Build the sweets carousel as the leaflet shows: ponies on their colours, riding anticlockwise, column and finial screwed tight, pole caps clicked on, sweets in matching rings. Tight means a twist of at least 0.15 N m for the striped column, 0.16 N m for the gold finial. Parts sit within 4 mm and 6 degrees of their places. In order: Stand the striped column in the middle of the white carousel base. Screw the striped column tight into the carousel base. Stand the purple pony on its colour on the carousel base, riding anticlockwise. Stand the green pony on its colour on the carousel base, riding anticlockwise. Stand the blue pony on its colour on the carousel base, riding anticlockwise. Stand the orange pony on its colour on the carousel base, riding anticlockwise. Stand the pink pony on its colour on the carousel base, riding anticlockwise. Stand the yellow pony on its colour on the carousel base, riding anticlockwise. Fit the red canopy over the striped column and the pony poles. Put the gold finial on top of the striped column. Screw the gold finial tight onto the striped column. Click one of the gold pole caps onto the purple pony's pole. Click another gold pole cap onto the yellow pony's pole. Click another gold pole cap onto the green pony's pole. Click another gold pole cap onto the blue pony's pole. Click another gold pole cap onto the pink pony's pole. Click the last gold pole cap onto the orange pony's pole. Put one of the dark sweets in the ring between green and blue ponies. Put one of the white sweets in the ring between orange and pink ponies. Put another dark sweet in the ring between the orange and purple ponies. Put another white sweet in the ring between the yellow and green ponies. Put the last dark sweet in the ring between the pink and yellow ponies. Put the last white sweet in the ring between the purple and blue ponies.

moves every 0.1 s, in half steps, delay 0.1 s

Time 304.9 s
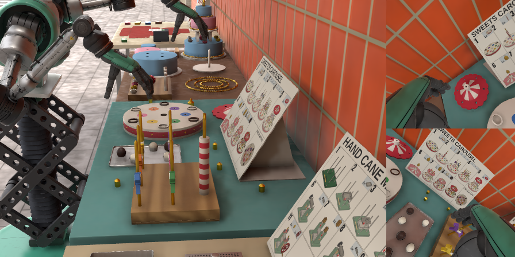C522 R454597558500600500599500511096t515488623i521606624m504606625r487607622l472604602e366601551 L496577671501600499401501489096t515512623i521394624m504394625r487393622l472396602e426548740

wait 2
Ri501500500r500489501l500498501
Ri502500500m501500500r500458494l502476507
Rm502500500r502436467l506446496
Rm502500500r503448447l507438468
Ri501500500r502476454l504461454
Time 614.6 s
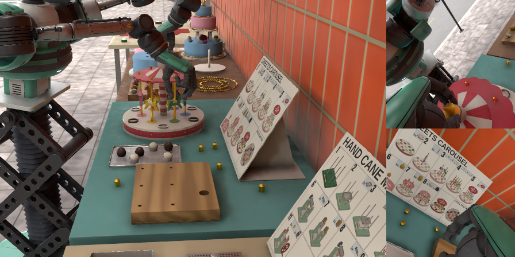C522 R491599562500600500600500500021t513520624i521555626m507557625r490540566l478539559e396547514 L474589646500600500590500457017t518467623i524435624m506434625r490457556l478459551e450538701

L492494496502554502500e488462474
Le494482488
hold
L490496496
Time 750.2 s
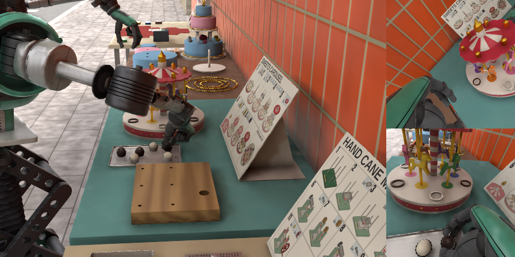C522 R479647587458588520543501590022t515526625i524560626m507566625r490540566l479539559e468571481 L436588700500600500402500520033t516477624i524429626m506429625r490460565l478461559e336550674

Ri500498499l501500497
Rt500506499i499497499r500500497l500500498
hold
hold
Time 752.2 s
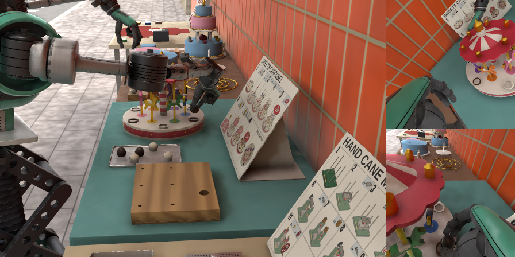C522 R501631631457588520543501590021t515527625i523561625m507566625r490540561l478540556e472572527 L436588700500600500402500520033t516477624i524429626m506429625r490460565l478461559e336549674

hold
hold
hold
R497510503
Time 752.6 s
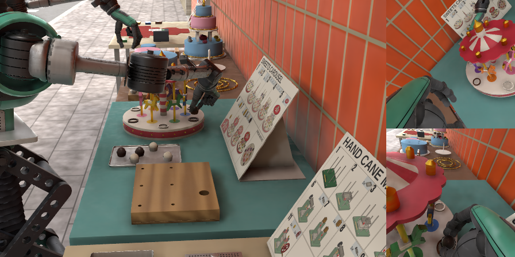C522 R500632631457588520543500590021t515527625i523561625m507566625r490540561l478540556e472573527 L436588700500600500402500520033t516477624i524429626m506429625r490460565l478461559e336549674

R493520504
R493528504
R497524500t499506499i500497500m499496499r500501499l501500499
R501520501
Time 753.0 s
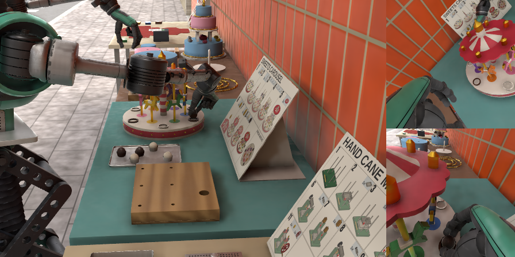C522 R499635632457588520543500590021t515527625i523561625m507566625r490540561l478540556e472574528 L436588700500600500402500520033t516477624i524429626m506429625r490460565l478461559e336549674

R503514503
R501512504
R500512503
hold
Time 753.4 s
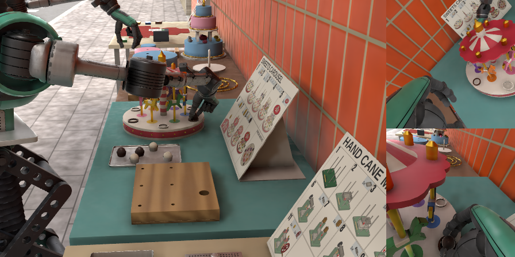C522 R500638632457588520543500590021t514527625i524560626m506566625r490541561l479540555e471576529 L436588700500600500402500520033t516477624i524429626m506429625r490460565l478461559e336549674

R500508500
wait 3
R497506500
hold
R497506500
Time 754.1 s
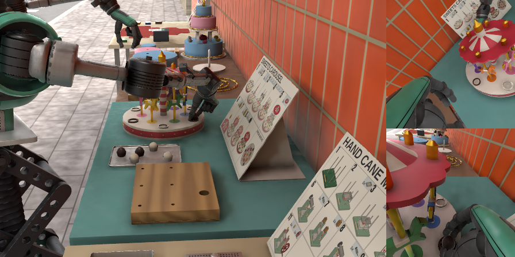C522 R500639632457588520543500590021t514527625i524560626m506565625r490541561l479540555e471577530 L435588700500600500402500520033t516477624i524429626m506429625r490460565l478461559e336549674

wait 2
R499500499
R499496496
R497496497
R496496499
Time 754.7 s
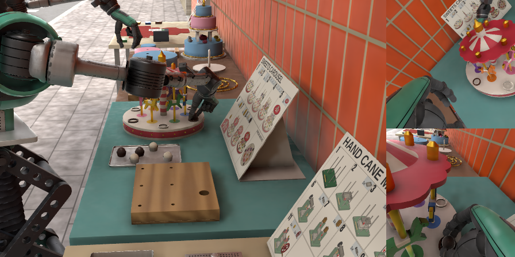C522 R500638632457588520543500590021t514527625i524560626m506566625r490541561l479540555e471576529 L436588700500600500402500520033t516477624i524429626m506429625r490460565l478461559e336549674

hold
hold
hold
hold
R501502501
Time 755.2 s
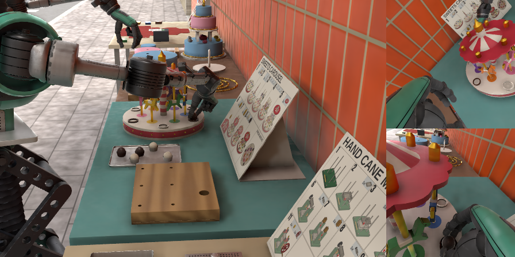C522 R499638632457588520543500590021t514527625i524560626m506566625r490541561l479540555e471576528 L436588700500600500402500520033t516477624i524429626m506429625r490460565l478461559e336549674

hold
R499504501
R499504501
R501506501
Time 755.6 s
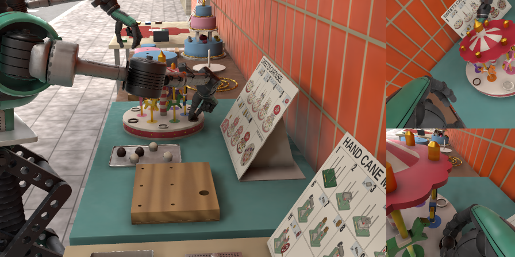C522 R499638632457588520543500590021t514527625i524560626m506566625r490541561l479540555e471576529 L436588700500600500402500520033t516477624i524429626m506429625r490460565l478461559e336549674

R500498500
hold
hold
hold
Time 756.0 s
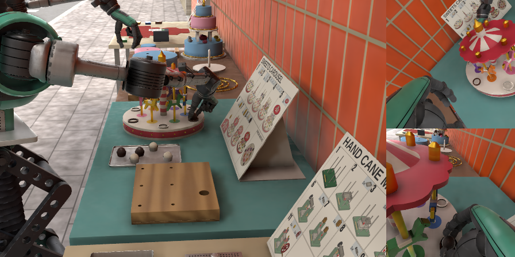C522 R499638632457588520543500590021t514527625i524560626m506566625r490541561l479540555e471576529 L436588700500600500402500520033t516477624i524429626m506429625r490460565l478461559e336549674

hold
hold
Rt500503499i500499499m500498499
Rt500499500i500499500m500499500
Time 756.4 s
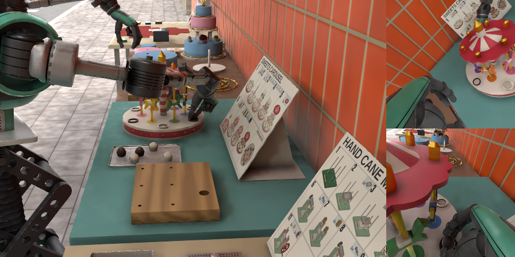C522 R499638632457588520543500590021t514527625i524560626m506566625r490541561l479540555e471576529 L436588700500600500402500520033t516477624i524429626m506429625r490460565l478461559e336549674

Ri500501500m500501500
R499498499t500499500i500502500m500502500
Rt500498500i500503500m500503500
Rt500497500i500504500m500503500
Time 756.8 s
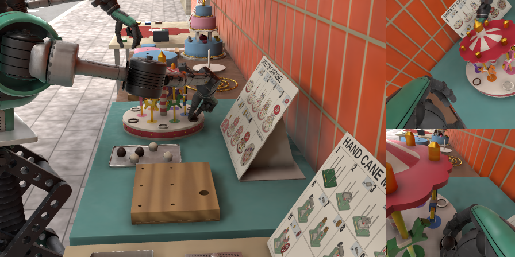C522 R499638632457588520543500590024t514525625i524561626m506567626r490541561l479540555e471576529 L436588700500600500402500520033t516477624i524429626m506429625r490460565l478461559e336549674

Ri500509500m500504500r500500502l500500502
Rt501499500i500507500m500502500
Rm501500500r499500503l500499503
hold
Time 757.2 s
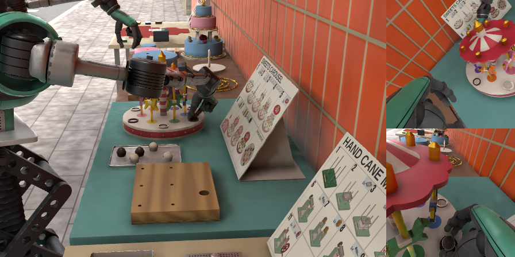C522 R499638632457588520543500590032t514523625i524569626m506571626r490541562l479540556e471576529 L436588700500600500402500520033t516477624i524429626m506429625r490460565l478461559e336549674

Rm500499500r500500502l500500502
R500498500t500501500r500500502
R500492500
R500482500r500499501
R500476500r500499501
R499474499
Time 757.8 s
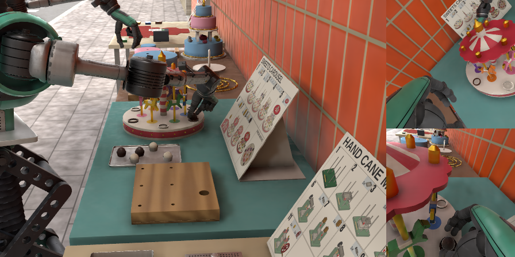C522 R499637632457588520543500590031t515524625i524570626m506570626r490541565l478539559e471576528 L436588700500600500402500520033t516477624i524429626m506429625r490460565l478461559e336549674

R500480497
R501488499
hold
hold
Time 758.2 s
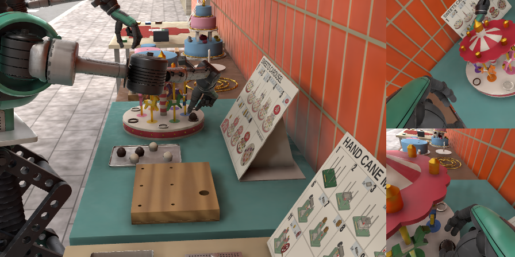C522 R499633632458588520543500590031t515524625i524570626m506570626r490540566l478539559e472574527 L436588700500600500402500520033t516477624i524429626m506429625r490460565l478461559e336549674

hold
R507488487497498494500 L493500476t499503500i500497499m500497500
R517476472494496489500 L488502448497500500500
R529456452493494482500 L481502415494502500500i500497500
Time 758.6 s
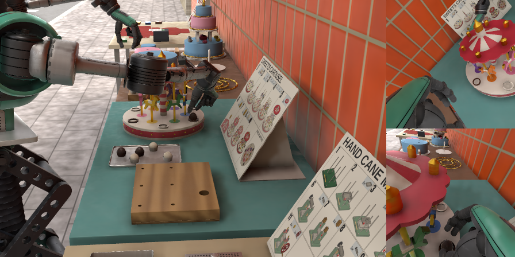C522 R499633632458588520543500590031t515524625i524570626m506570626r490540566l478539559e472573527 L436588700500600500402500520034t516477624i524429626m506429625r490460565l478461559e335550674

R536446440490490476500 L480502394493502501500
R543438433489488474500e512450452 L486504382491502503500t500501500
R545440431488488473500 L497506380491502503500
R545440431489488472500 L509508383491502503500
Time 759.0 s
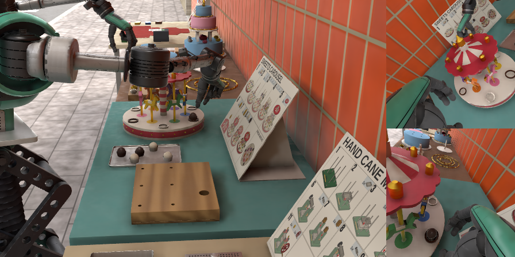C522 R507623621472595512537500593031t515524625i524570626m506570626r490540566l478539559e475566518 L432589679500600496402500521039t515480624i524425625m506426625r490460565l478461559e327551673

R543442433489488472500 L520508383493502501500e514492503
R542442434490490473500 L533506384493502501500e532486505
R538446438490490476500 L541504387493502501500e551482503
R529460452493492482500 L550506390491502503500e565484504
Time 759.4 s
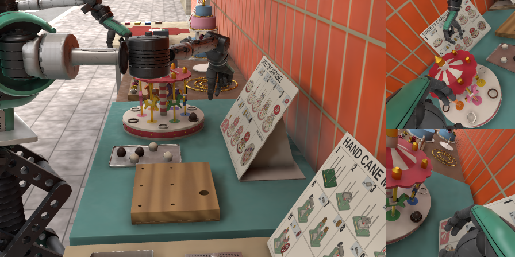C522 R517611607490599503530500595031t515524625i524570626m506570626r490540566l478539559e475558508 L435590655498600492402500522040t515481624i524425625m506426625r490460565l478461559e330549674

R519472471496494487500 L552506393491502503500e572482500
R510490487 L555508396493502501500e579482495
R504494496 L555506396492500500500e582482490
L557508395492500500500e584482486
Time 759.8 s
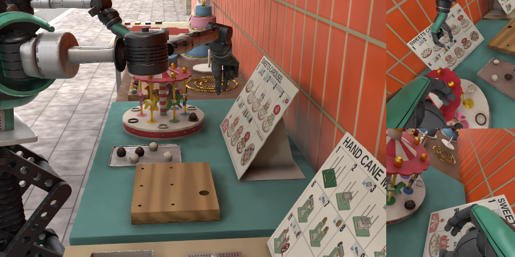C522 R522605600500600500526500597031t515524625i524570626m506570626r490540566l478539559e475555503 L446592633496599487403499523040t515481624i524425625m506426625r490460565l478461559e344546673

L557506395493502501500
L557506395494502500500
L554508395494502500500
L555512396492500500500e587490460
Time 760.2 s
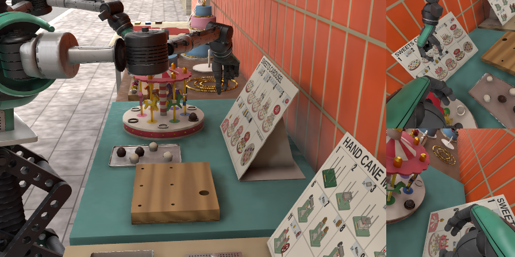C522 R522605599500600500526500597031t515524625i524570626m506570626r490540566l478539559e475555503 L456593615495598482403499524040t515481624i524425625m506426625r490460565l478461559e362543669

L555518396492500500500
L554530400493500501500
L551544403493502501500
L548562414494502500500
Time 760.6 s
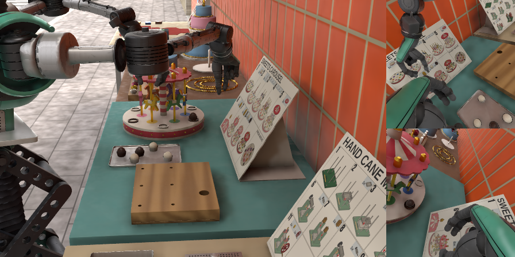C522 R522605599500600500526500597031t515524625i524570626m506570626r490540566l478539559e475555503 L467596593494597477403500525040t515481624i524425625m506426625r490460565l478461559e380542660

L541578424493500498500e563534450
L533594440493500498500e551544455
L527604454492500500500e542556462
L519612471493502501500e530566471
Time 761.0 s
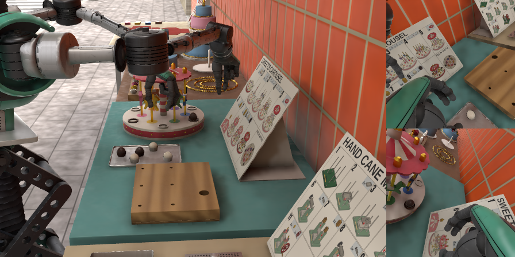C522 R522605599500600500526500597031t515524625i524570626m506570626r490540566l478539559e475555503 L476611574492596472403500526040t515481624i524425625m506426625r490460565l478461559e393549650

L512610483494502500500e520566478
L506588494496500499500e509552486
L501560499e503536492
L500530503499500499500e500518497
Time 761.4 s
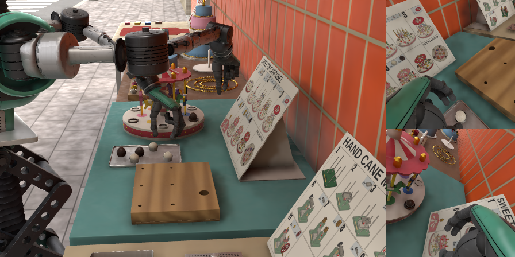C522 R522605599500600500526500597031t515524625i524570626m506570626r490540566l478539559e475555503 L479630569491594468404500528040t515481624i524425625m506426625r490460565l478461559e398562645

hold
L500500503500500500500
hold
hold
